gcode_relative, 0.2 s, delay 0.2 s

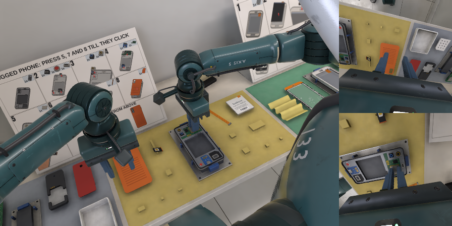R 480 -16 863, 0 0 -100, 100 -6 0, 10. L 410 223 932, 0 0 -100, 9 100 0, 39. Base. Camera 39 223 1422, 66 -26 -70, -47 -87 -13

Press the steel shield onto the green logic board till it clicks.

T1 G91 G1 X-0.1 Y-0.6 Z0.0 A0.0 B0.0 C0.0 S18.0
